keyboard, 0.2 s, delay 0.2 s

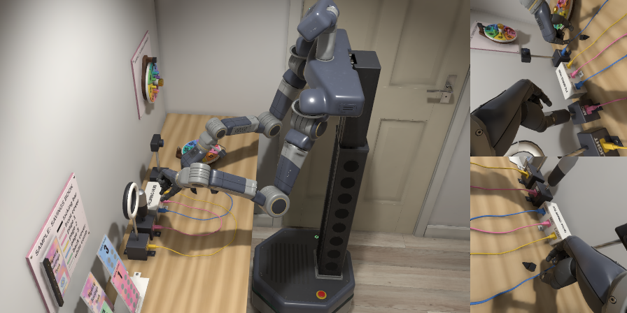R -169 1279 1495, -6 99 11, -85 0 -52, 13, tips 15 27 125, 15 67 126, 6 43 75, -10 41 66, -21 39 60. L -249 1156 1252, -63 77 -12, 19 0 -98, 8, tips 15 -30 124, 15 -63 126, 7 -44 74, -10 -40 66, -22 -40 59. Base. Camera 2148, 0 62 79, 100 -1 0

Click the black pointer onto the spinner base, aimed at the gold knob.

L> x1
